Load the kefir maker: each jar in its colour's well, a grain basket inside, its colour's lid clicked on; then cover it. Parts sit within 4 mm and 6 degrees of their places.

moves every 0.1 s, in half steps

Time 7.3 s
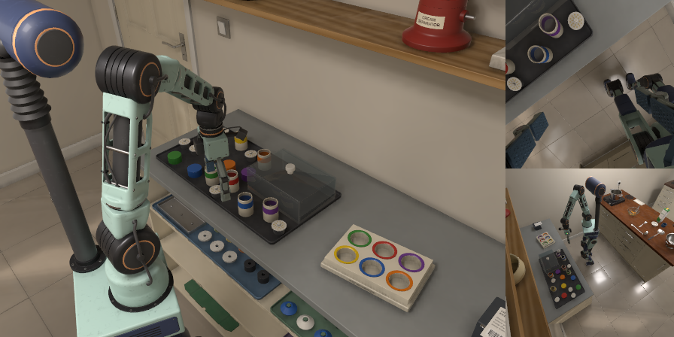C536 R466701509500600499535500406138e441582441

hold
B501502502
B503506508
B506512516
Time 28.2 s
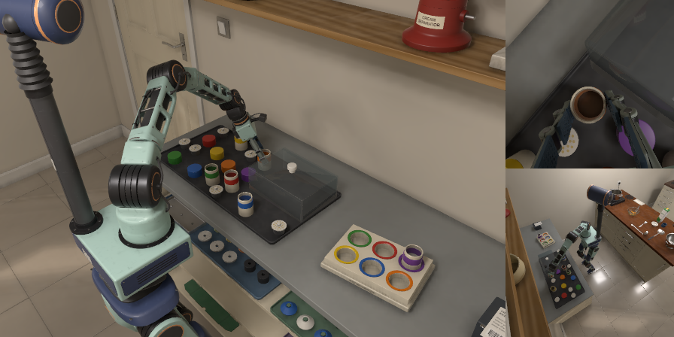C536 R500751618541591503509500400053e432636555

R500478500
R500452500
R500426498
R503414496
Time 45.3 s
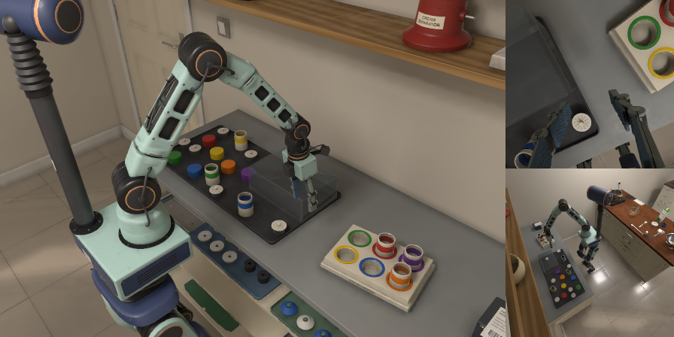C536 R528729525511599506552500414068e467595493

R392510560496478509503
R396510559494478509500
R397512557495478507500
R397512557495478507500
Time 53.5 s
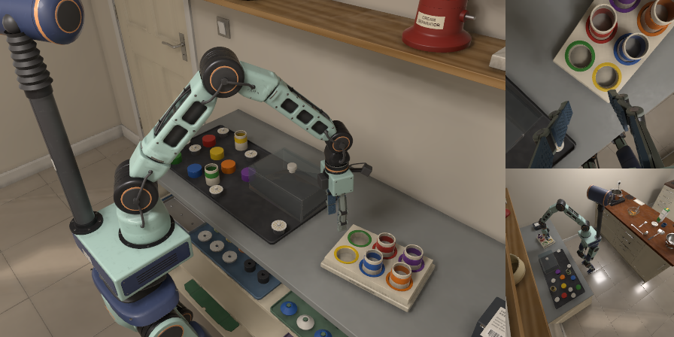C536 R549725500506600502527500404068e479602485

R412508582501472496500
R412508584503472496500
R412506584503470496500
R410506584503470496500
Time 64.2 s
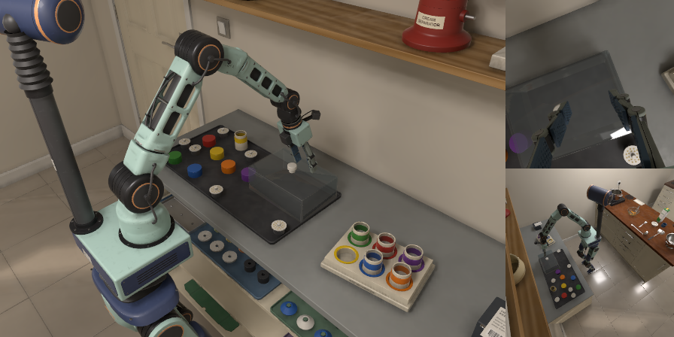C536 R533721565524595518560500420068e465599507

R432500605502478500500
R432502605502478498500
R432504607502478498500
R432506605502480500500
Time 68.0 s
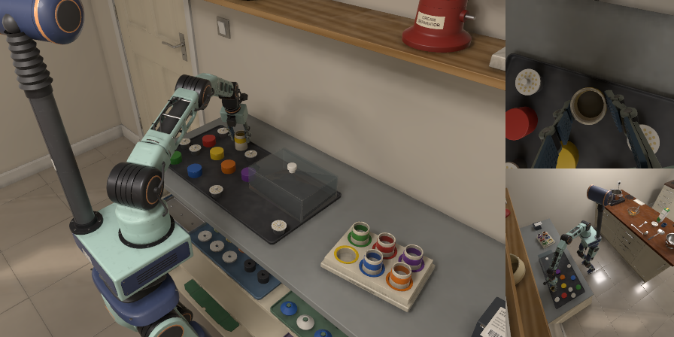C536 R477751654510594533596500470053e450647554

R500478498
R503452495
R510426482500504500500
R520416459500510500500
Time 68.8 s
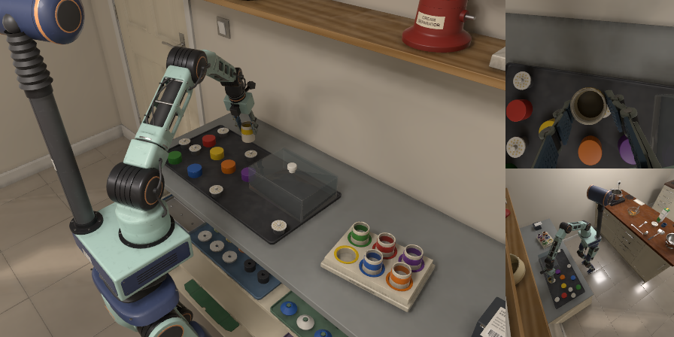C536 R487729634516594531590500456053e450619540

R557458391498524502500e511430437
R557460391498524502500e502436437
R554462393498526500500e498444438
R554464393498526500500e498450440
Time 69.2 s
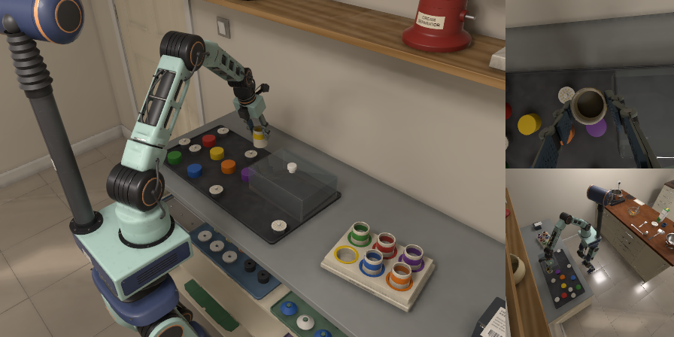C536 R499720609521594528580500440053e451604526

R557468389498526500500e495456442
R557472389498524502500e496462446
R557478389498526502500e498468449
R559484389500526500500
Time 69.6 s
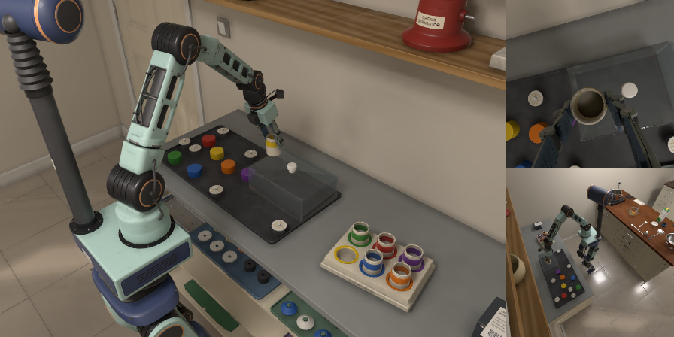C536 R511714585525594523567501425053e451595513

R560492385498526500500
R557498387498526500500
R557506387498526500500
R557514387500526500500
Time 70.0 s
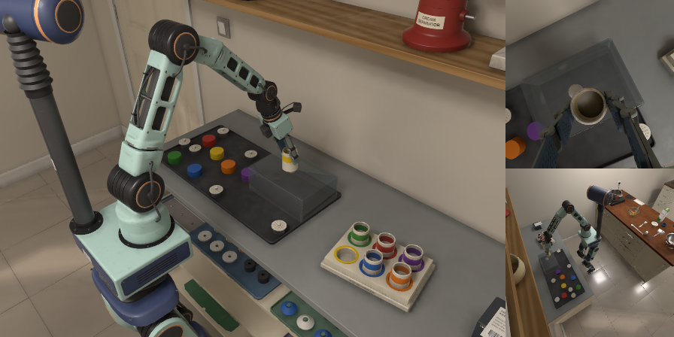C536 R523713559529594517550500414053e452591503

R557520389500524500500
R557522387498524500500
R557524389498526500500
R555528391498526500500
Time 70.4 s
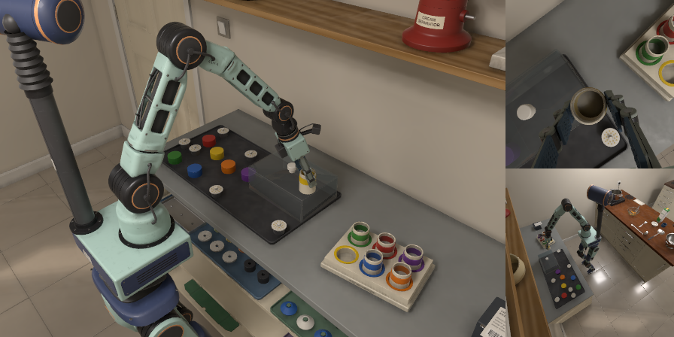C536 R536718535532594511533500406053e457591498

R555532391500526500500
R555532389500524500500
R555534391498524500500
R554534394498524498500
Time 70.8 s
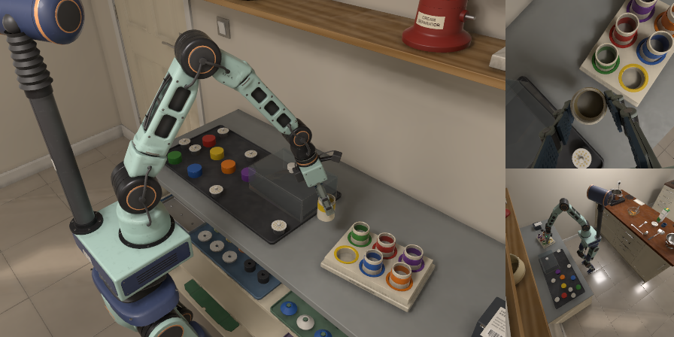C536 R547726510533594505514500401053e467595492

R551536396498524498500
R546534405500522500500
R535526427500516500500
R524516454500510498500
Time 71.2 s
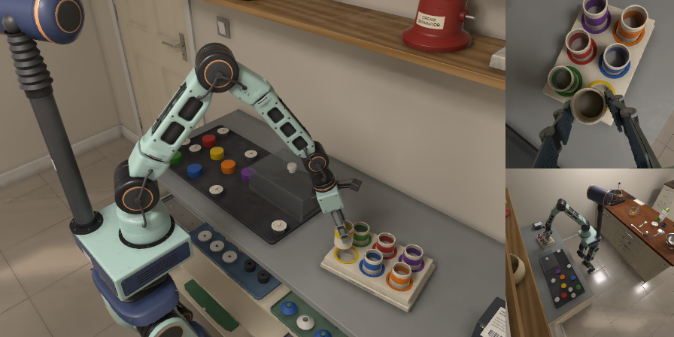C536 R557734490533594500499500400053e477600486

R513506478498506498500
hold
hold
hold
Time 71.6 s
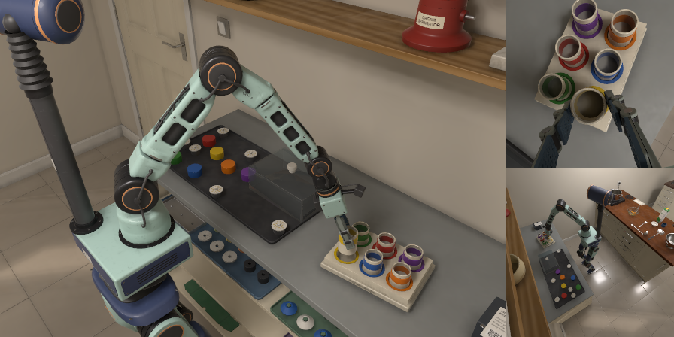C536 R559734487534594498496500400053e478601486

R500514500
R500532500
R500540500
R500538500
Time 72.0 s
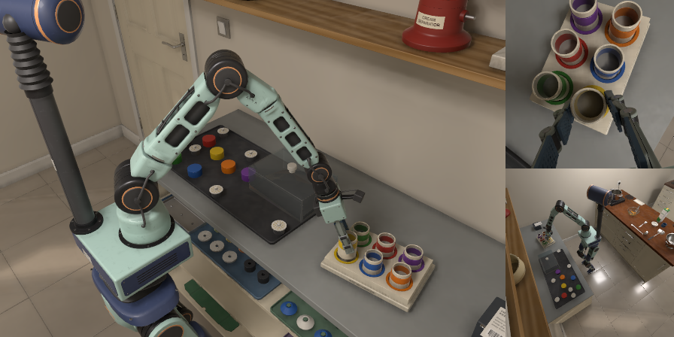C536 R559740487534594498496499400053e481605487

R498534500
R500530500
R500518500
hold
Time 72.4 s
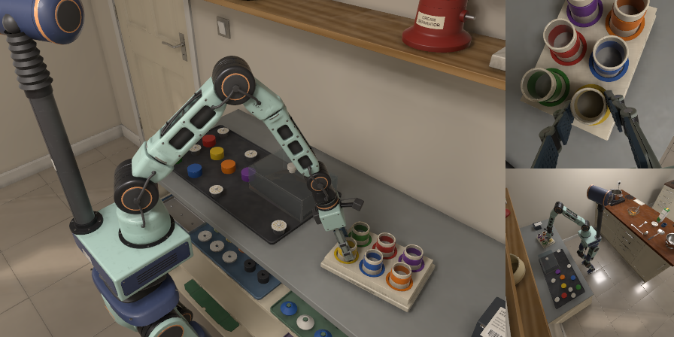C536 R559746487534594498496500400053e485608487

R498502502
hold
R500500500500500500500
hold
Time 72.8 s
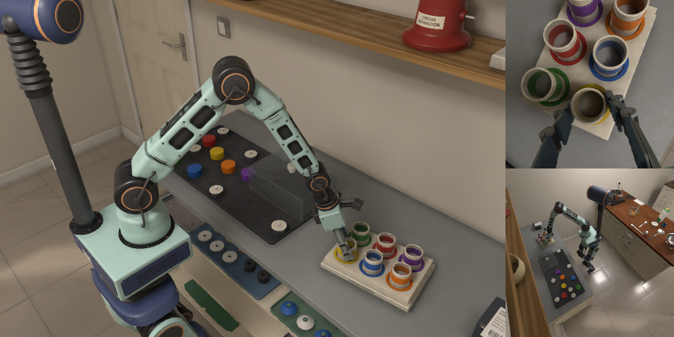C536 R559746487535594498496500400053e485608487

hold
hold
hold
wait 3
R500500500500500500512
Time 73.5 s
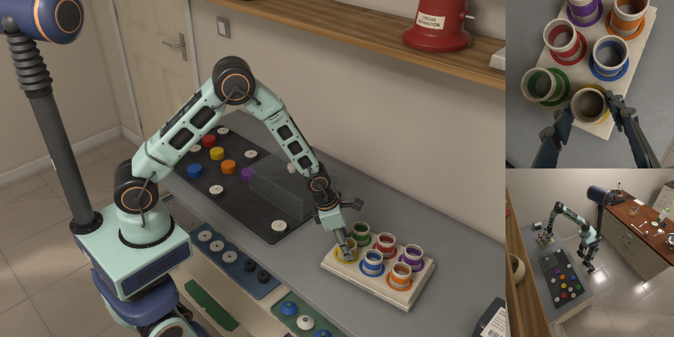C536 R559746487534594499496500400053e485608487

hold
hold
hold
hold
hold
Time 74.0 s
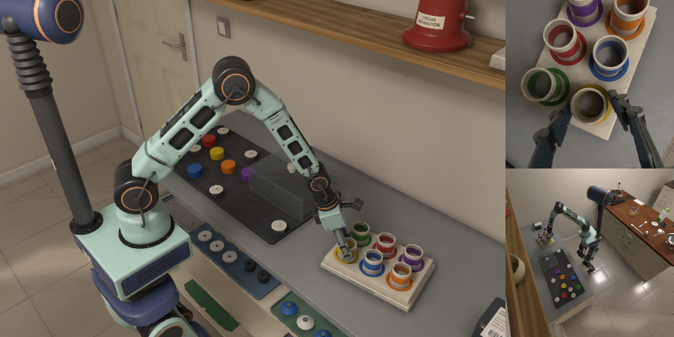C536 R559746487534594499496500400065e485608487

R500480500
R498458502
R497432504
R495420507500498502500
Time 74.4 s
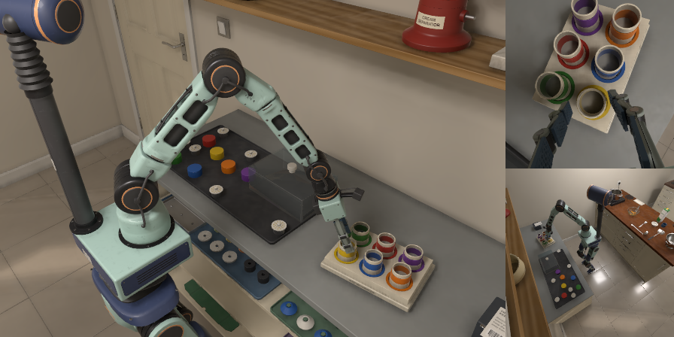C536 R559738487535594499496500400065e480603486

R484420527500494500500
R471430553498488498496
R457456581499482496500
R447482602501478496495
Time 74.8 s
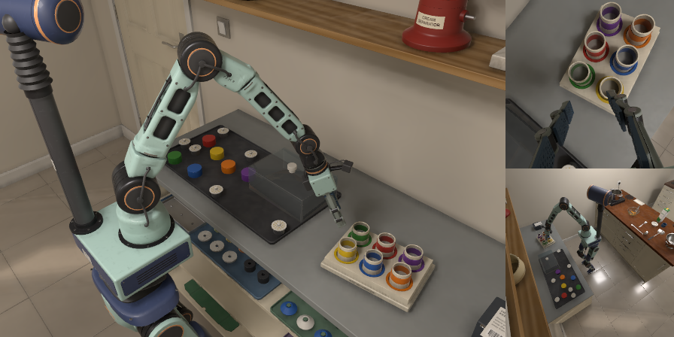C536 R551723502537593502507500400060e467594489

R442496609501476496500
R440498608501476496500
R439498610501476496500
R442500609501476496495
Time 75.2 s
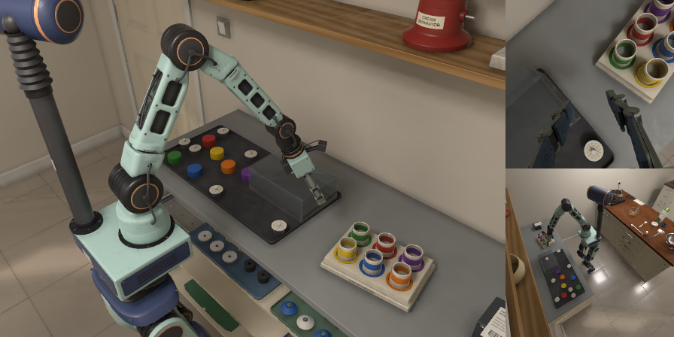C536 R538722526539592509525499403058e458592497

R442500609503478496500
R439498610503476496500
R439498610503476496500
R439498610503476496496
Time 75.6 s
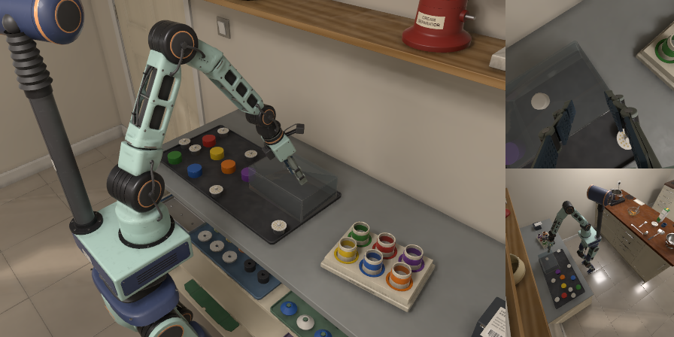C536 R525722550539590518542500409053e450592506

R442498609503476496500
R440500608503476496500
R439504610505476497500
R440506608505476497496
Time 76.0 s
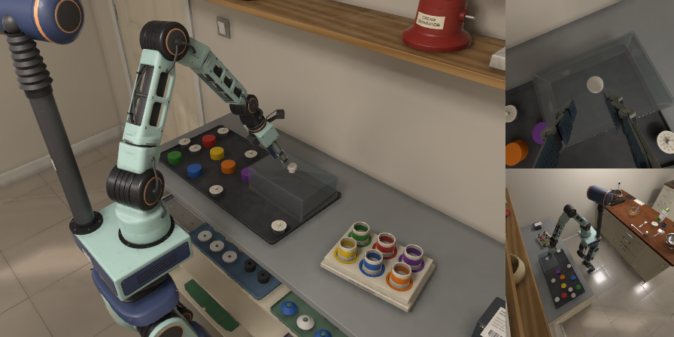C536 R512722575538589527558500418049e444594515

R442506609505476497500
R440508608505476497497
R440512608505476497500
R440514608505476497500
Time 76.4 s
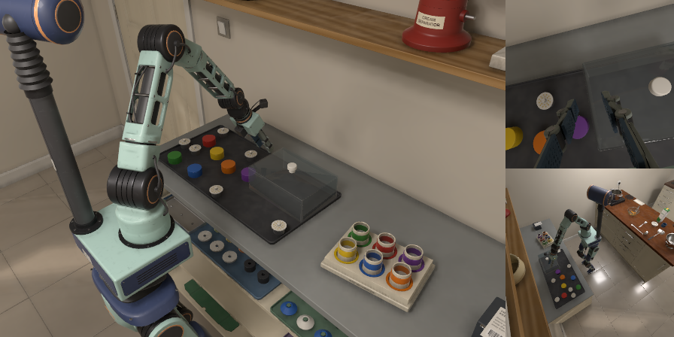C536 R500724599535587535571500430043e439599524

R440516606505476497500
R442518607505476497496
R442518607505476497500
R440518606505476497500
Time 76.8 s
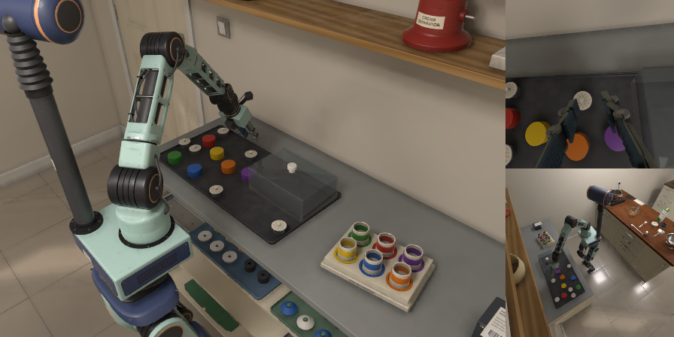C536 R487728623530585543583500444039e437607535

R440516606507476497500
R440516608507476497496
R442518607507476497500
R442518609506476499497
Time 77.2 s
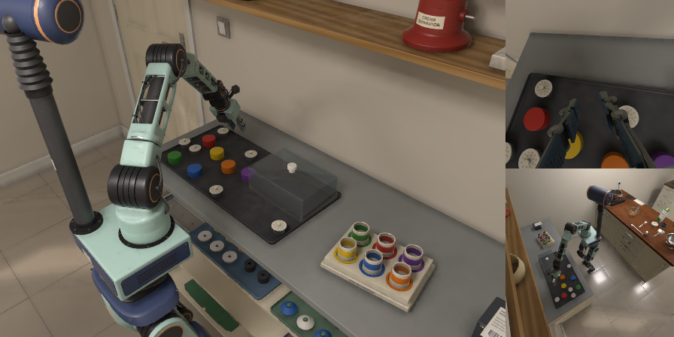C536 R474732647523583551592499460034e436618544

R442516607506476499500
R444516605507476497500
R445516599506478499500
R451514592506480499500
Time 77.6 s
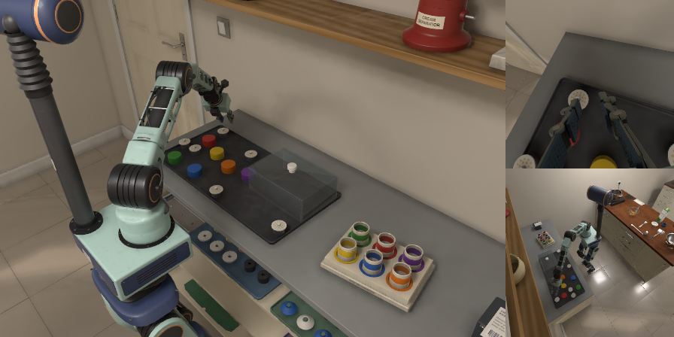C536 R461736670514582556597500476032e438635553

R465510571506484499500
R476506546506490501497
R489502522504494501500
hold
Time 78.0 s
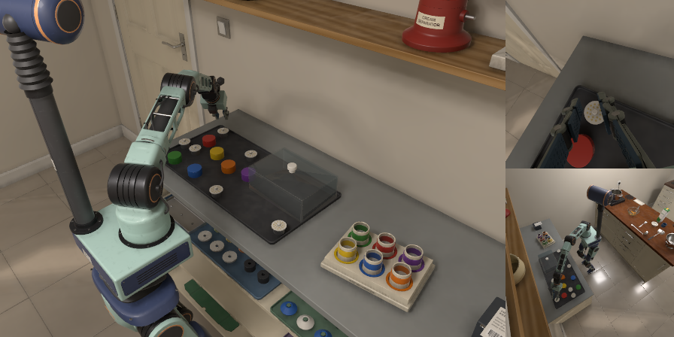C536 R457738678510580559599500483029e439646557

R502498500
hold
hold
hold
R500516500
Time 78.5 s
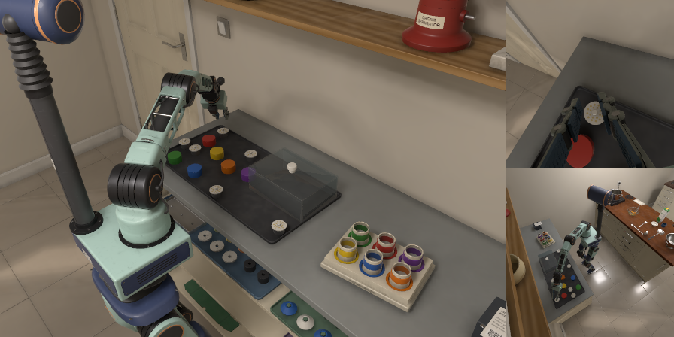C536 R457737678510580559599500483029e439646557

R500532500
R500548500
R500552500
R500548500
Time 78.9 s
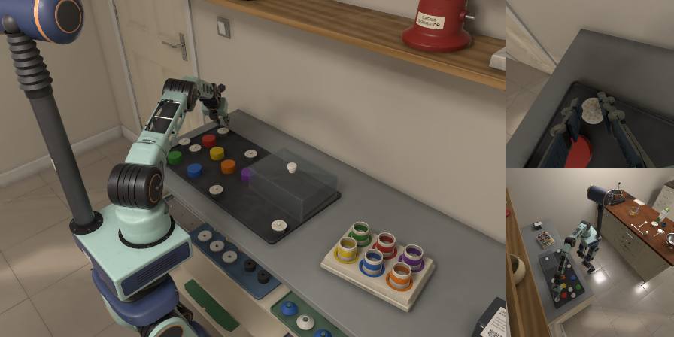C536 R457747678510580559599500483029e439652558

R500534500
R498518500
hold
R500498500
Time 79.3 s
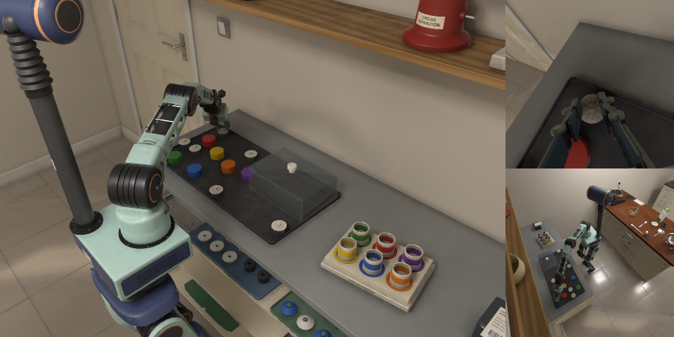C536 R456751678510580559599500483029e439656559

R500498500500500500471
hold
R500500500
hold
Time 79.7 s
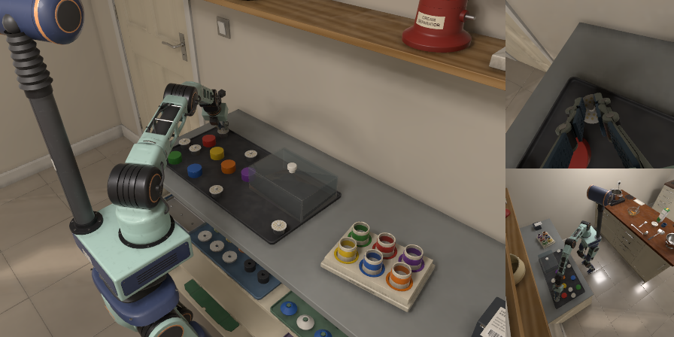C536 R456751678510580559599500483012e439656559

hold
hold
hold
hold
R500480500
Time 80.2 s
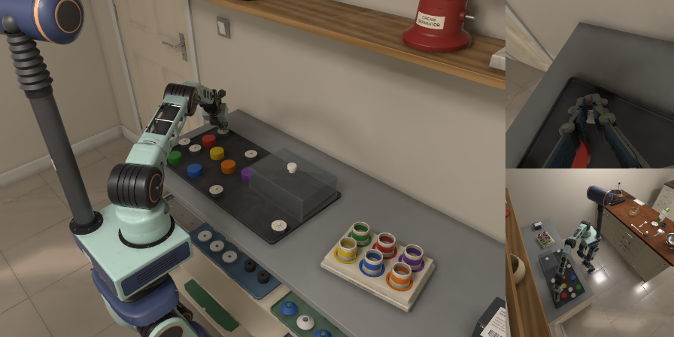C536 R457751678510580559599500483011e439656559

R503456496500502500500
R514434482500504500500
R526426464500508500500
R545438440498514500500
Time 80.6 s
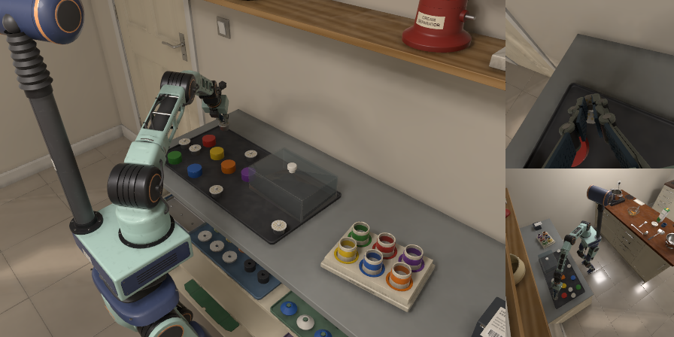C536 R460738674512579560598500480011e439642556

R561458418498518500500
R571470408498520500500
R574474405498522502500
R574474405498522502500
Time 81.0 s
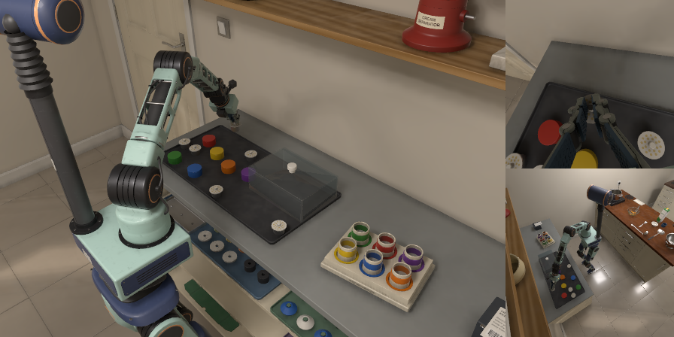C536 R474730655520580557594500466011e440623547

R575476403498522500500
R575476403498524500500
R574476405498524500500
R574474405498522500500
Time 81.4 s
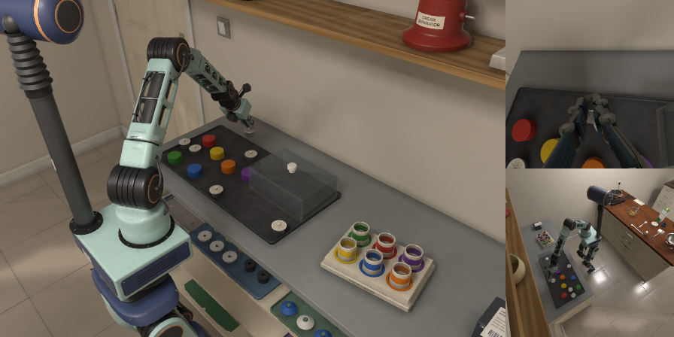C536 R490724634530580553587500450011e440610537

R574472405498522500500
R574472405498522500500
R574474407500522500500
R572476406500522502500
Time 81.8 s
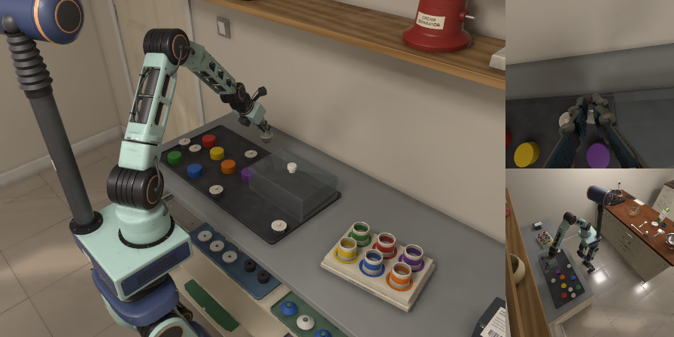C536 R505718612538579547578500437011e442602528

R575478403498522502500
R572480404498522500500
R574484405498522500500
R574488405498522500500
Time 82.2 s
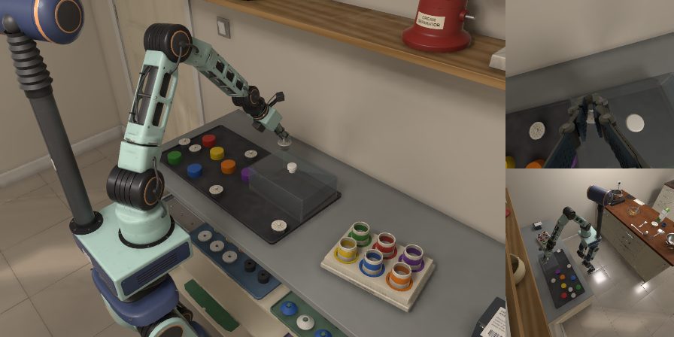C536 R521714591545580540566500425011e445596518

R575492403500524500500
R575496403500524500500
R575502401498522500500
R575506403498522500500
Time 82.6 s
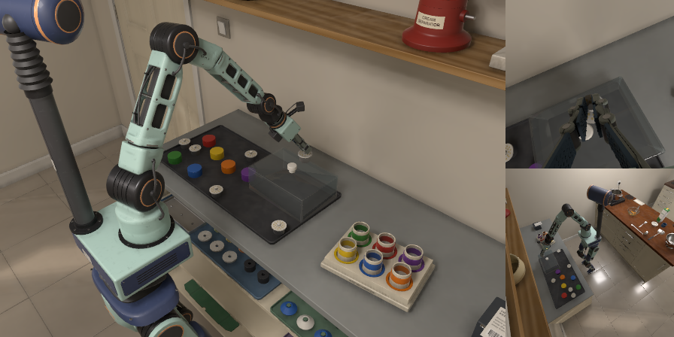C536 R538713569551580531552500415011e451594512

R575508403500522500500
R573510402500522498500
R573512402500522498500
R573512402500524500500
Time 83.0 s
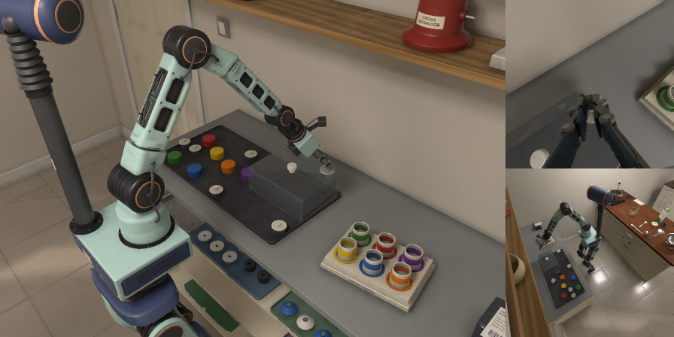C536 R554715547556580523537500407011e459595506

R575510403498522500500
R575510401498522500500
R573512400500522500500
R573510402500522498500
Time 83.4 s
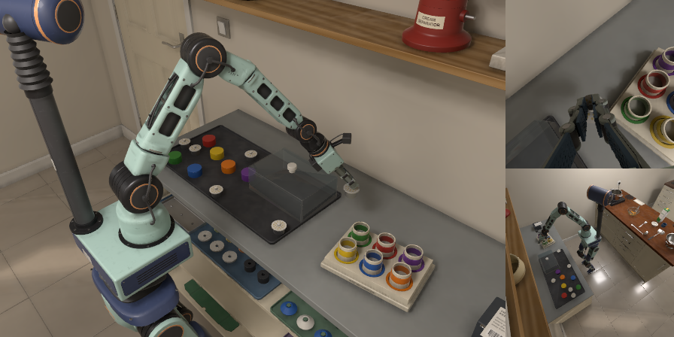C536 R570718525558580512521500402011e469599501

R575510403500524498500
R572510404500522500500
R573510402500522500500
R573512400500522498500
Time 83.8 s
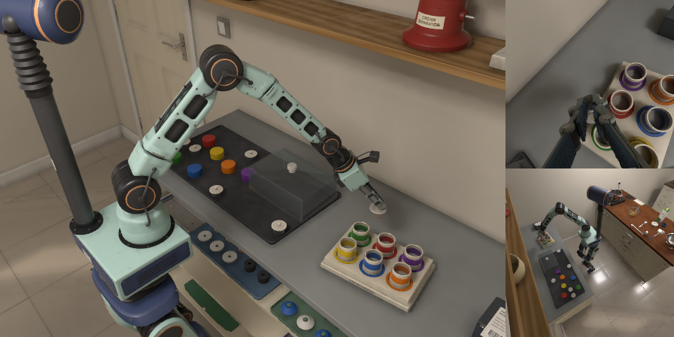C536 R584720506559580504506500400011e479605495

R573514402498522498500
R569514408498522500500
R561512418500520500500
R546508436500514498500e531530476
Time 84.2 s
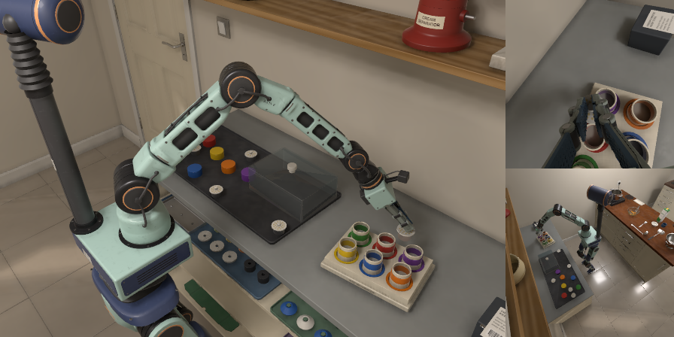C536 R599723485559581493489500401011e489614490

R531506457498510498500e520520482
R514502480e509510494
R503500496e502502502
R500498500e499500504
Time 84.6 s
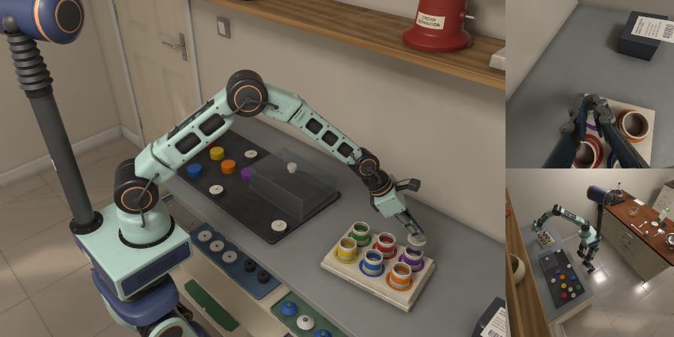C536 R605724477559580489483500401011e492616487

Re500500502
hold
hold
R498506502502500500500
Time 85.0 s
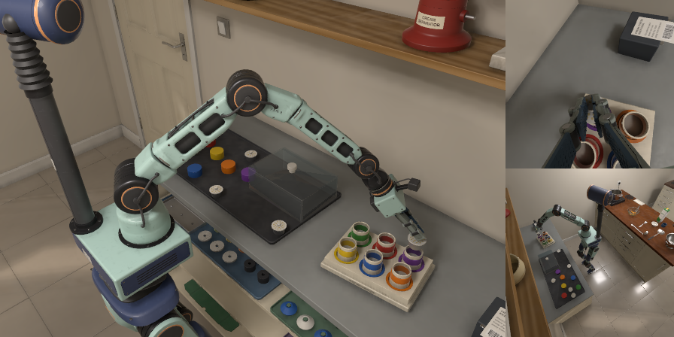C536 R605724477559580490483500401011e492616487

R498514502
R500524500502500498500
R500528500
R500532500
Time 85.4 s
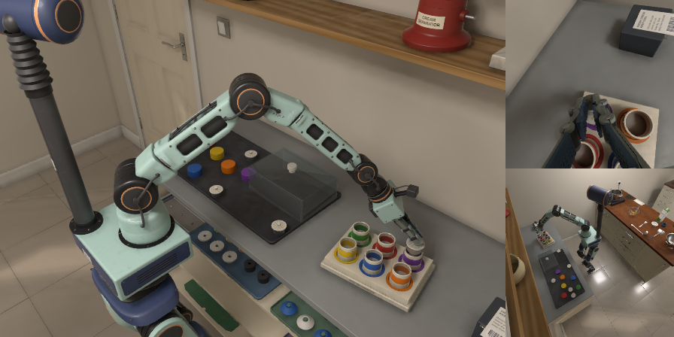C536 R604729477560580491483501401011e493618487

R500532500
R500530500
R500526500
R500514500
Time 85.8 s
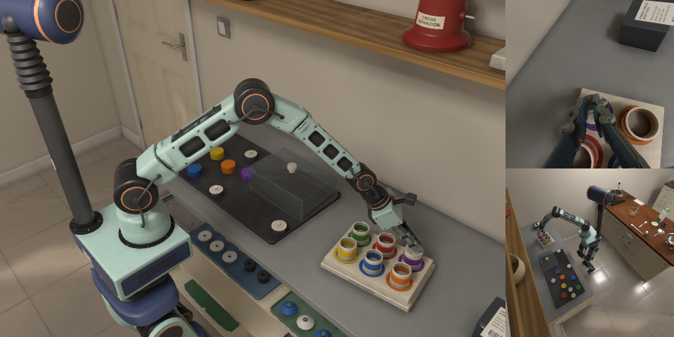C536 R604735477560580491483501401011e496622487

hold
hold
R500500500500500500515
hold
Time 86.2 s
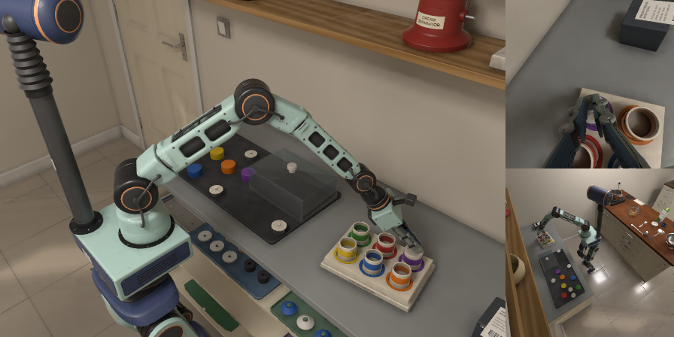C536 R604736477560580491483501401015e496622488

hold
hold
hold
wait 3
R500478500
